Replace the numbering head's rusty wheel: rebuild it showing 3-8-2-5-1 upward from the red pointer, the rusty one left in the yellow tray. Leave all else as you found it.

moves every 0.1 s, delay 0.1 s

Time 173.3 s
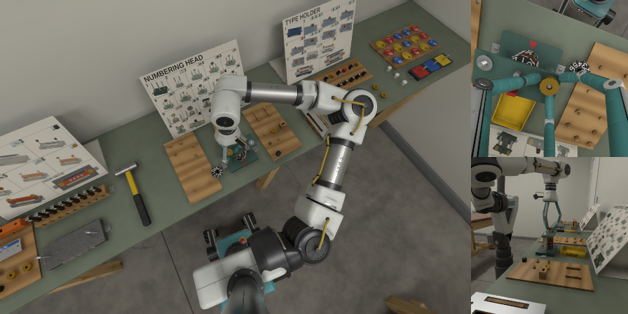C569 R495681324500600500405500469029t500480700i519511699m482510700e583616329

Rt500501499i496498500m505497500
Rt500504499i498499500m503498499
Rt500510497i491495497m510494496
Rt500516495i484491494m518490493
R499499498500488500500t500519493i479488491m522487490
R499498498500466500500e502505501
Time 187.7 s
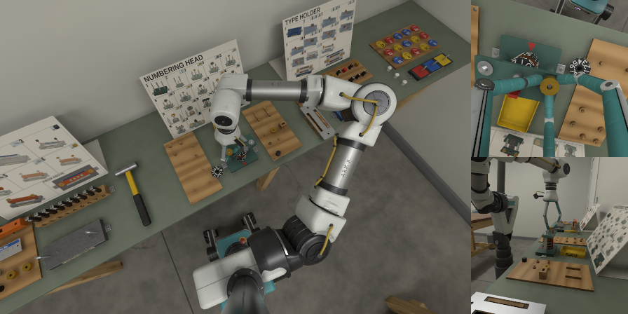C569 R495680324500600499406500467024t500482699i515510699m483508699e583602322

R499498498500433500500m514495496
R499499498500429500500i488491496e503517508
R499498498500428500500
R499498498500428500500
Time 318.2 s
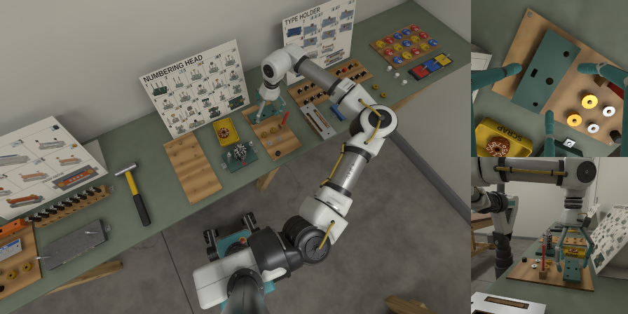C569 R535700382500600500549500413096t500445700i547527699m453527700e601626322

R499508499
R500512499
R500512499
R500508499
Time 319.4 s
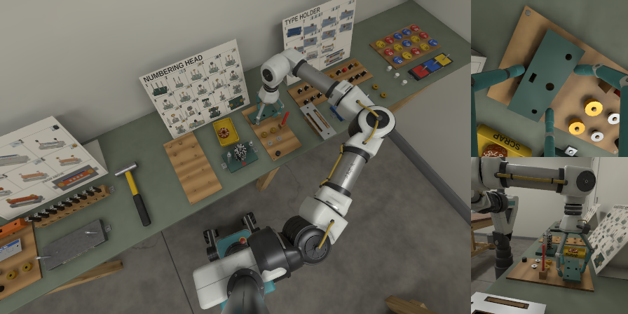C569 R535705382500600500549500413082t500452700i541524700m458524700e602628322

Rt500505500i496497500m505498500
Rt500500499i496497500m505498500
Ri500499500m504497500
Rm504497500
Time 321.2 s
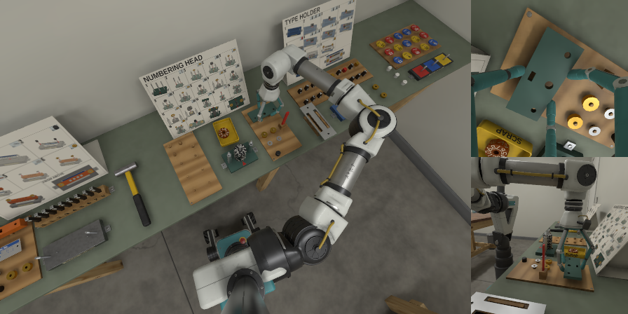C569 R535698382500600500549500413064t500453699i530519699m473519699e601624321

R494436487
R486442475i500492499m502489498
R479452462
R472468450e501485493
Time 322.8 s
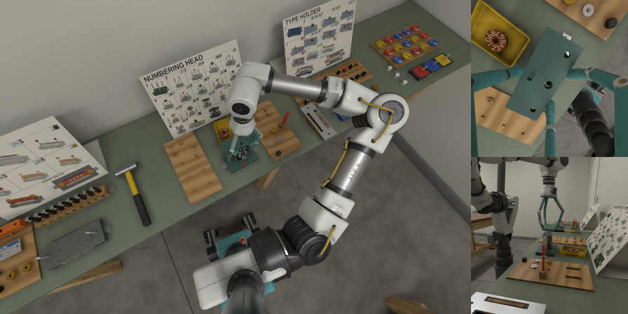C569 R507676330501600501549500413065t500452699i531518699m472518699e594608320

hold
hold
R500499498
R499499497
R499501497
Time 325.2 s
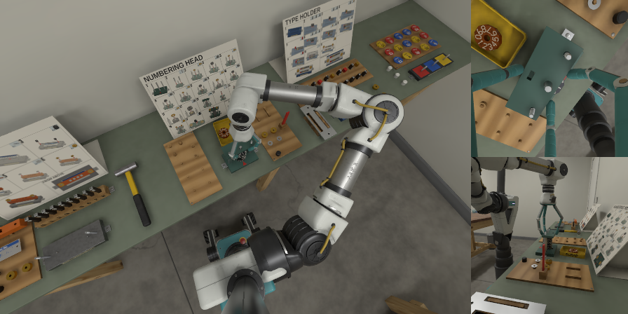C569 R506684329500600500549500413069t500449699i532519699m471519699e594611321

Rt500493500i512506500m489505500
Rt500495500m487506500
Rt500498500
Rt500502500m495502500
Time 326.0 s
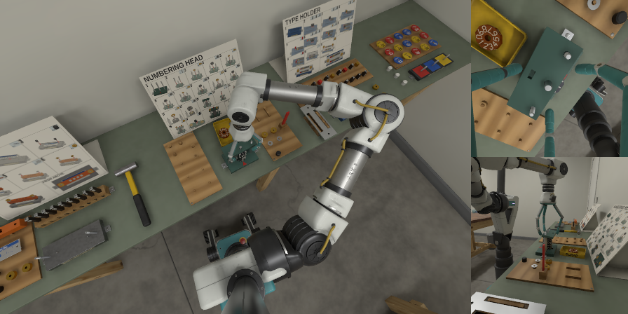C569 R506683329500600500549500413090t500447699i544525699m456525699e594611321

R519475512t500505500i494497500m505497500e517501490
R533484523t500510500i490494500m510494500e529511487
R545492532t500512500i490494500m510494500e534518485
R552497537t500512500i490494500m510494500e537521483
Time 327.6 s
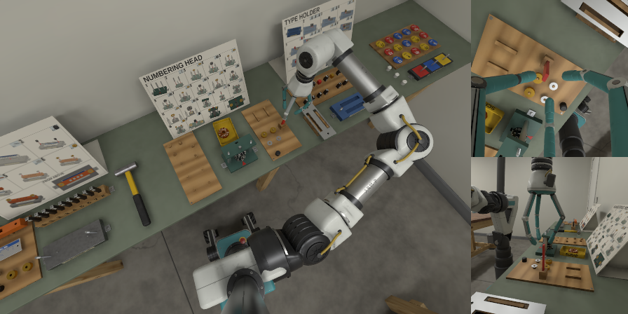C569 R557675367500600500549500413046t500470700i525514700m475515699e619624307

hold
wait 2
R499504498
R499511498
R499516498
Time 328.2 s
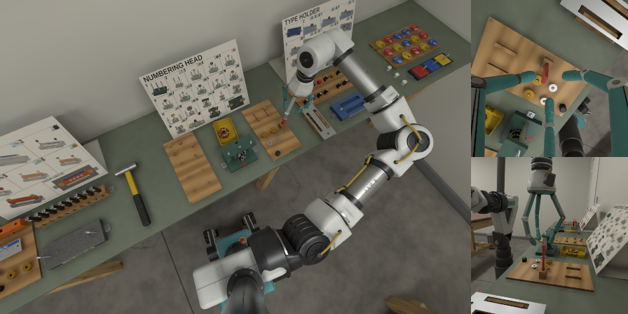C569 R557675368500600500549500413046t500470700i525514700m475515699e619624307

R499517499
R499511498
hold
hold
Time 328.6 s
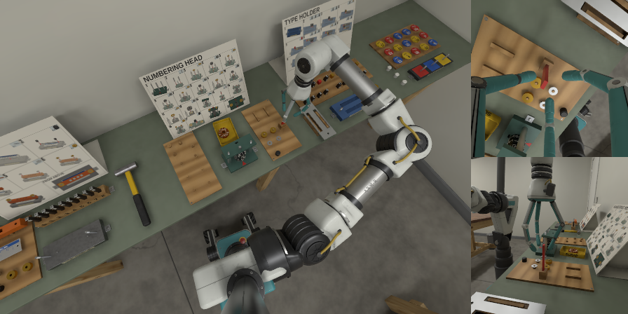C569 R557681367500600500549500413046t500470700i525514700m475515699e620627306

R500499499t500503500i497498500m502499500
Rt500505500i495497500m504498500
Rt500505500i495497500m504498500
Rt500505500i495497500m504498500
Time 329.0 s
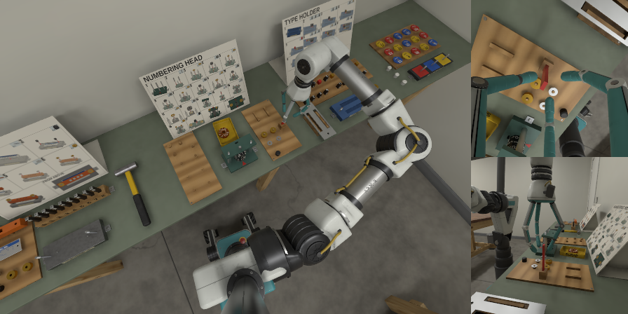C569 R557681368500600500549500413038t500474700i521512700m478513699e620627306

Rt500505500i495497500m504498500
Rt500505500i495497500m504497500
Rt500505500i495497500m504497500
Rt500505500i495497500m504498500
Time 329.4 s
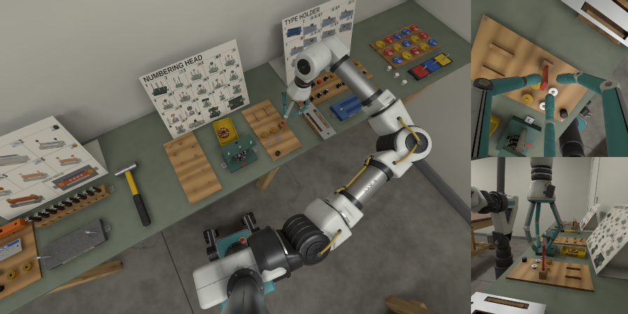C569 R557681368500600500549500413027t500480699i516509700m482511699e620627306

Rt500505500i495497500m504498500
Rt500505500i495497500m504498500
Rt500505500i495497500m504498500
Rt500505500i495497500m504498500
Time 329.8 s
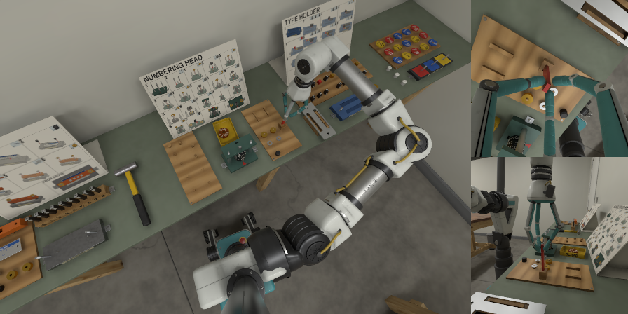C569 R557681368500600500549500413012t500488700i509505700m488507699e620627306

Rt500501500i499500499m504498500
Rm504497500
Rt500499499m504497500
Ri500499500m504497500
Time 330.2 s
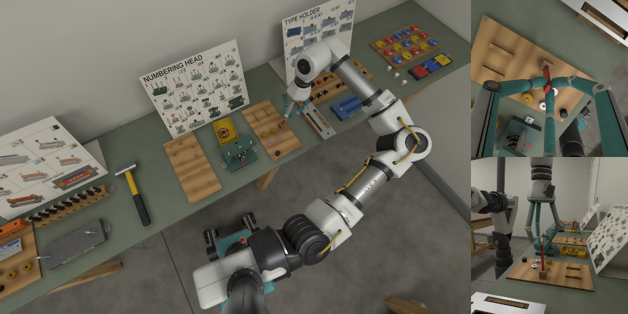C569 R557681368500600500549500413008t500488700i507505700m492506700e620627306

Rt500505498i496497498m503497498
Rt500512496i489493495m509494495
Rt500517494i483490492m514491492
Ri484489492m515490492
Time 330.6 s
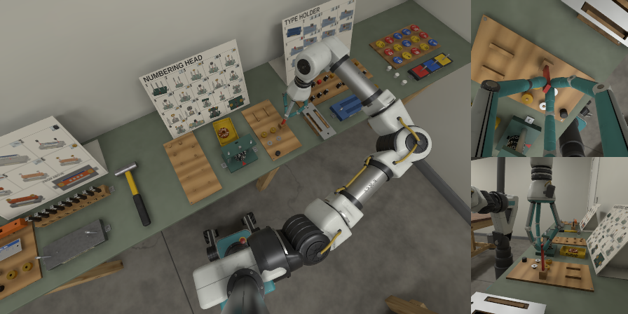C569 R557681368500600500549500413003t500490699i505504698m495504698e620627306

Ri485488493m514489493
hold
R499497498i486488493
R499491498
R499484498
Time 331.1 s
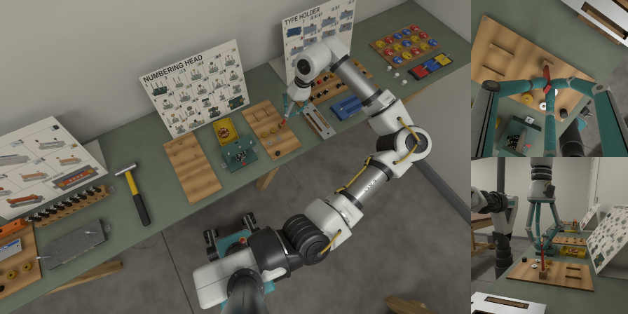C569 R557681368500600500549500413002t500490699i504504698m496504698e620627306

R499476499
R499470499
R499464498i487487493m513488493e494486501
R498458497
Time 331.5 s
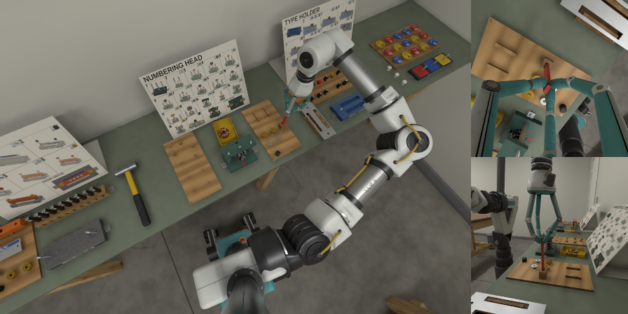C569 R557674368500600500549500413002t500490699i504504698m496504698e619625307

R493450495
R485445491
R472449484499500499500
R460459477
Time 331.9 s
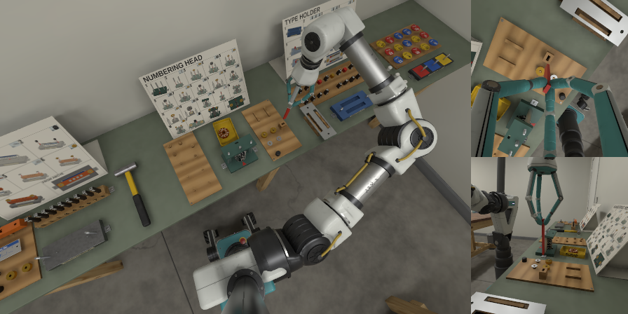C569 R555658366500600500549500413001t500490699i504504698m496503698e615618307

R450474471498500499500i487486493e477478510
R445486468e477482511
R442494467498500499500e476483511
R441497466e474486513
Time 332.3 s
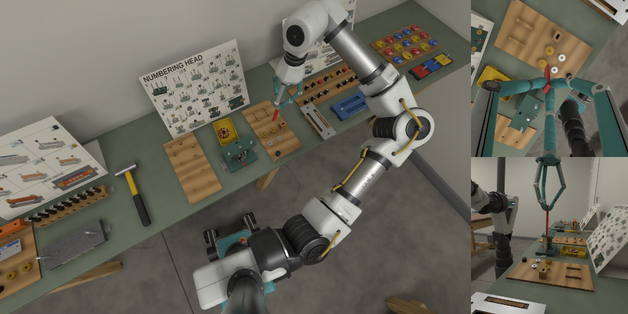C569 R537649356501600498549498413001t500490699i504503698m496503698e605608312

R441499467498500499500e472486513
R442498466e470485512
R442499466498500500500e468485512
R443499467498500500500t500515495i488486493m512488494e466485511
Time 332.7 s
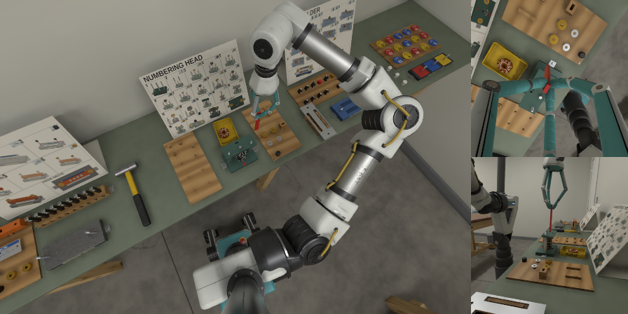C569 R520649346503600497549496413001t500490699i504503698m496503698e598604315

R450503471
R459507476
R474511485499500500500
R487514491
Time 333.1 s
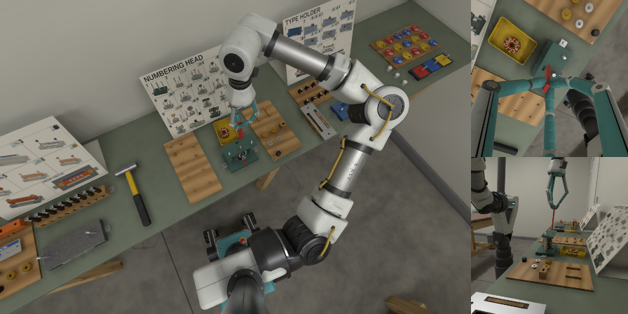C569 R504651337503600495549494413001t500489699i505502698m496503698e586599319

R496511496
Ri488486493m510489494
hold
hold
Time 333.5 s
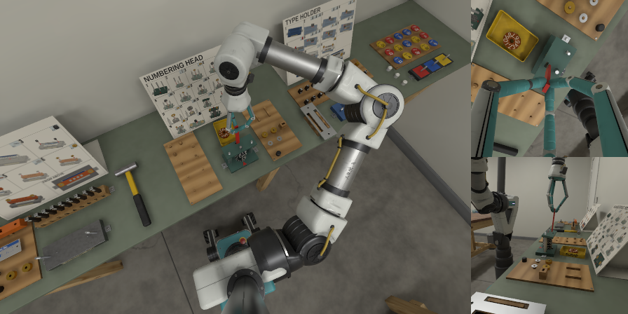C569 R503654336503600495549494413001t500489699i505502698m496502698e585600320

hold
R500499498503501502500
R501500498505502504500
R501501498
R501502498
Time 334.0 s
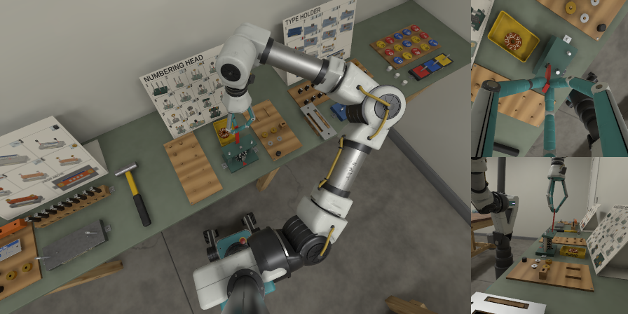C569 R503655336501600497548497412001t500489699i505502698m496502698e587600319

R499504499
R499505499i489486493m509489494
R499506498
R500507498
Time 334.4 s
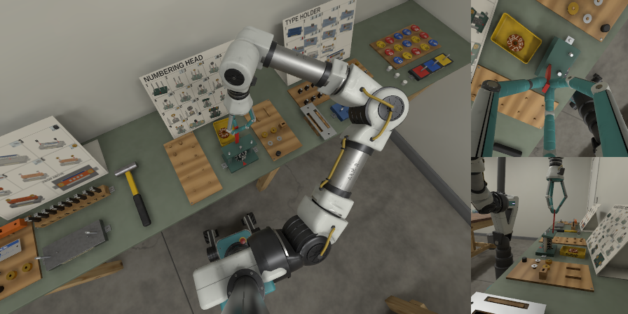C569 R503656336500600499547499412001t500489699i505502698m496502698e589601319

hold
hold
hold
hold
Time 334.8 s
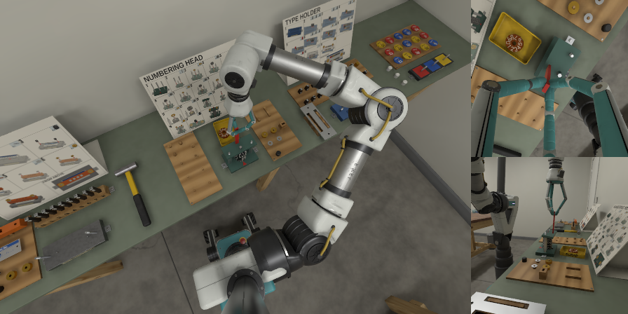C569 R503658336500600499547499412001t500489699i505502698m496502698e589602319

R499504498501500500500t500517494i490485493m508489495
R500511497
R500519497e508506500
R501525497501500501500e509510501
R500529496e509512502
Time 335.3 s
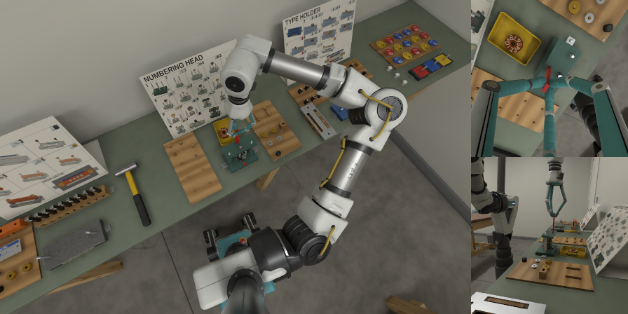C569 R503663336500600500547500412001t500489699i505502698m496502698e590603319

R500531496502500501500
R500530497
R500526498
R500520498i490486494m507488496
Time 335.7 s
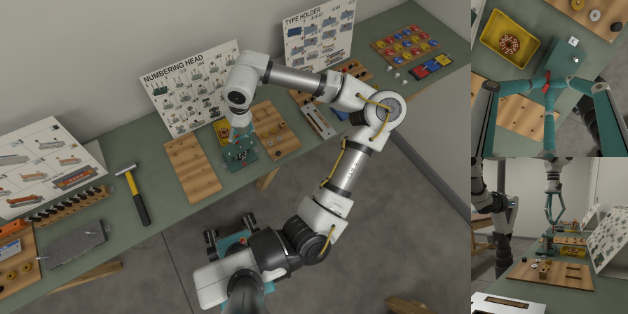C569 R504673335499600501547502412001t500489699i505502698m496502698e592607321

R499516498
R499512498
R499510498
R499509498
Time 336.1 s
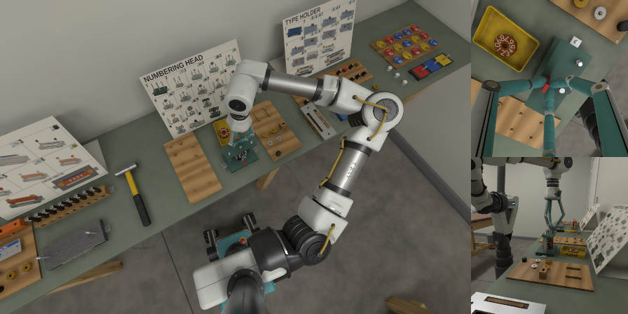C569 R503679335499600502547502412002t500489699i505502698m495502699e592609322

R499508499
R499506499
hold
hold
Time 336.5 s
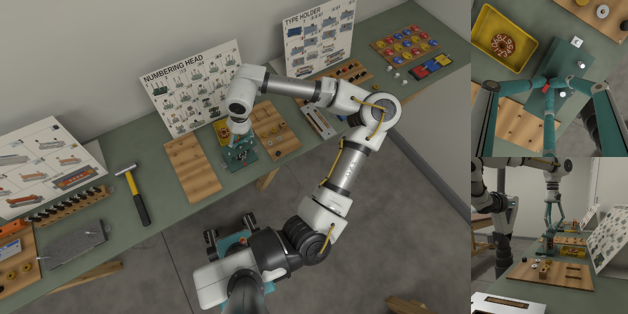C569 R503682335499600501547502412002t500489699i505502698m495502699e592610322

hold
Rt500509497i495493497m504494498
Rt500499500i500500501m500500501
Ri501500500m499500500
Rt500499500i501500500m498500500
Rt500499500i502500499m498501499
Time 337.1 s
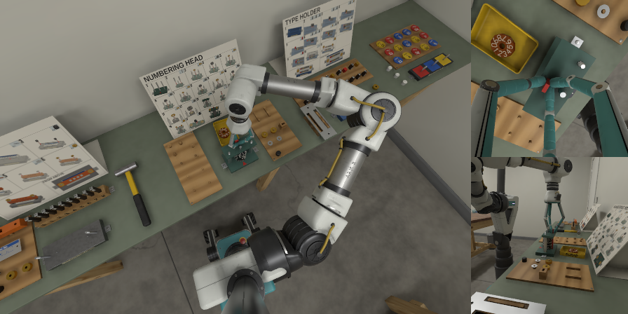C569 R503682335498600501547502412005t500487700i506503699m495503699e592610322

Rt500498500i502501500m497501500
Rt500492500i510506500m488506500
Rt500492500i512507501m485508501
Rt500496500i511507501m486508501
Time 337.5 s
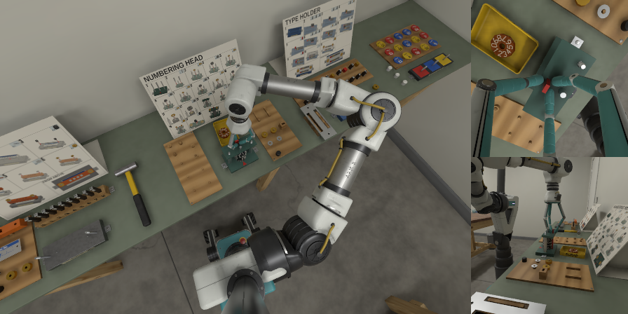C569 R503682335498600501547502412019t500480700i512507698m487507698e592611322

Ri507505501m490506501
R500495498i505504501
R500487499500500499500m497502501
R499479499499500499500i502501501m501500501
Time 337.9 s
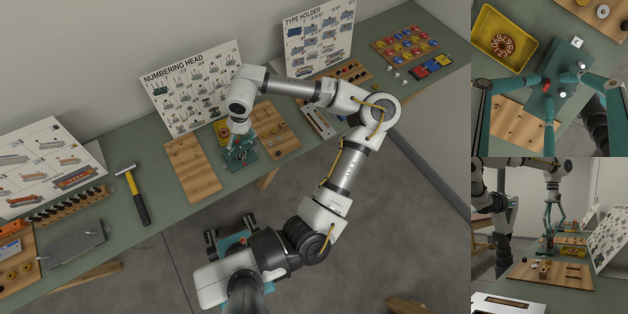C569 R504681335499600501547502412037t500479700i521513699m475514699e592610322

R499475499i498498500m505497500e497489496
R499478498499500499500i497498500m506497500e498492497
Re500494497
hold
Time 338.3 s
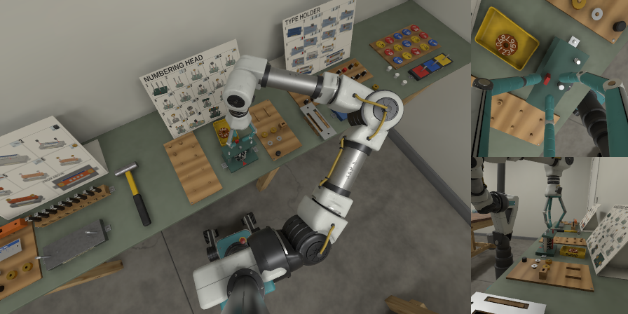C569 R503674336500600500547500412031t500479700i519511700m481511700e591607321

hold
hold
Rt500499500
Rt500489503i509505503m491505503
Rt500465505i530517505m470517505
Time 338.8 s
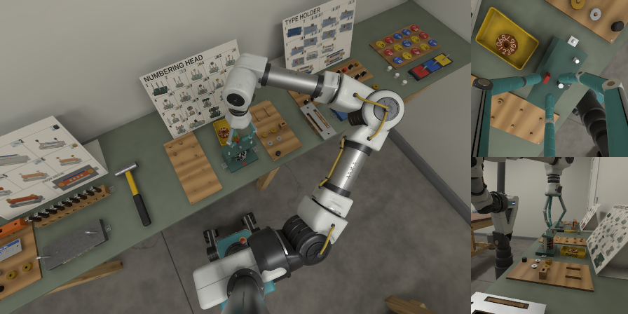C569 R503674335500600500547500412037t500475701i521512701m479512701e591607321

Rt500447502i550529502m450529502
Rt500443496i550529496m449529496
Rt500464495i532519494m467519494
Rm486508496
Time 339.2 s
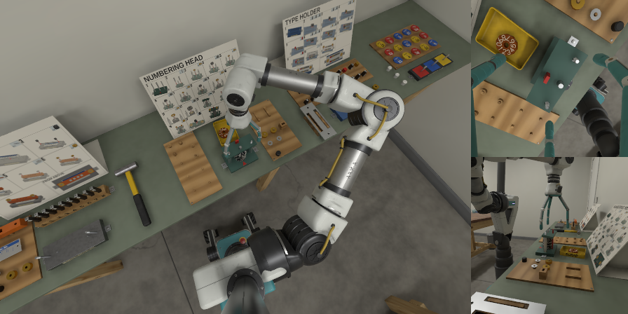C569 R504674335500600500547500412163t500411701i576544702m424544702e591607321

Ri504502499
hold
R500498499t500502500i498498500m502499500
R506499500500502500500t500508500i492496500m507496500
R512499502500504500500t500511500i490494500m510494500
R517500504500506500500t500511500i490495500m509495500
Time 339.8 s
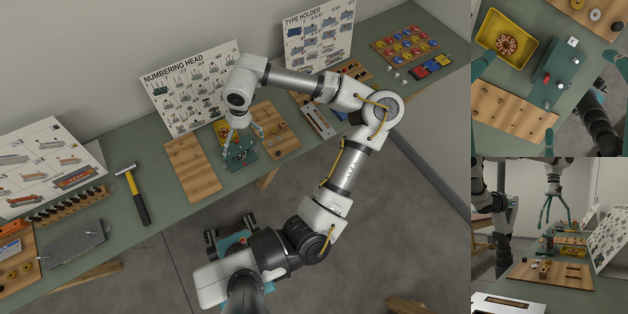C569 R504673336500600500547500412171t500408700i579546700m420546700e591607321

R519500504500507500500t500511500i491494500m509495500
R519500504500507499500t500511500i491495500m509495500
R519499504500507499500t500510500i491495500m509495500
R519499504500507499500t500510500i490495500m509495500
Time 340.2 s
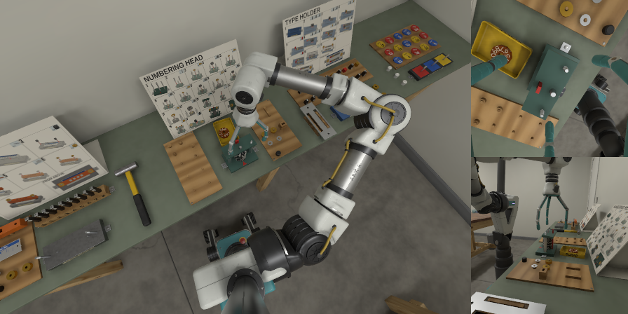C569 R510674337500600500540500408140t500424700i566538700m433538700e597609319

R519499505500507500500t500511500i491494500m509495500
R519499505501506500500t500510500i491494500m509495500
R519499505501506500500t500511500i490494500m510495500
R519500504500506500500t500511500i490495500m510494500
